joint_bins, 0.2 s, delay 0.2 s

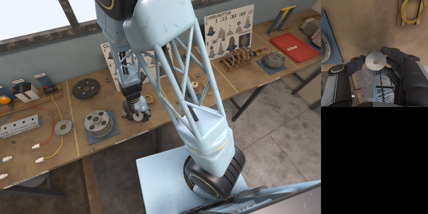R joints -36 27 -11 137 19 16 97, 451 191 56, 1 1 -100, 1 -100 -1, 52, tips 0 -35 176, 30 26 177, 0 40 179, -30 28 177. Torso joints 498. Camera 7 185 835, 51 -15 -85, -28 -96 0

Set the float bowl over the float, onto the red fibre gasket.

135 111 126 128 116 144 100 62 128 128 128 128 128 128 128 128 128 128 128 128 128
